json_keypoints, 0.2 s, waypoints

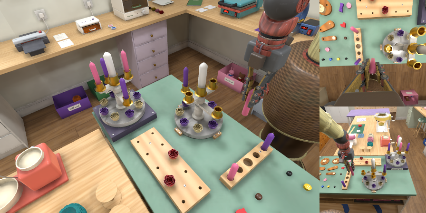R 341 319 230, 0 2 -100, 78 -63 -1, 18. Camera 468 812 639, 25 -67 -70, -96 -28 -7
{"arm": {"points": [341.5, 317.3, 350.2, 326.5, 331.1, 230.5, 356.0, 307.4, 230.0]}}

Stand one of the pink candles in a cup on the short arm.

{"arm": {"points": [405.3, 254.6, 398.2, 394.2, 264.8, 278.2, 417.6, 245.6, 278.3]}}
